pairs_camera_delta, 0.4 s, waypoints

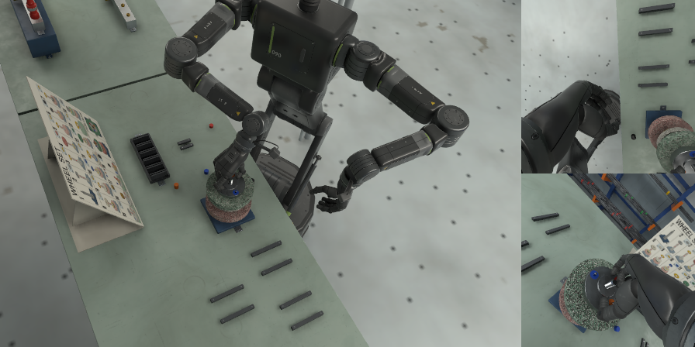R -96 33 1521, -9 59 80, -72 51 -47, 32, tips 15 15 108, 16 79 109, 6 43 74, -10 40 62, -21 38 57. L 173 77 1486, -75 5 66, -48 -73 -48, 40, tips 15 -19 124, 21 -74 125, 4 -75 125, -12 -75 122, -28 -77 109. Base. Camera 2294, 11 -56 -82

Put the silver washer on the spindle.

R: position x=+5 y=-20 z=-30 grip=+1 thumb thumb_x=+0 thumb_y=+0 thumb_z=+1 index index_x=+0 index_y=+0 index_z=+0 middle middle_x=+0 middle_y=+0 middle_z=+0 ring ring_x=+0 ring_y=+0 ring_z=+4 little little_x=+0 little_y=+1 little_z=+3 | L: grip=-1 thumb thumb_x=+0 thumb_y=+0 thumb_z=+0 index index_x=+0 index_y=+1 index_z=+0 middle middle_x=+0 middle_y=+0 middle_z=+0 ring ring_x=+0 ring_y=+0 ring_z=+0 little little_x=+0 little_y=+0 little_z=+0 | base forward=+0 left=+0 turn_left=+0.0
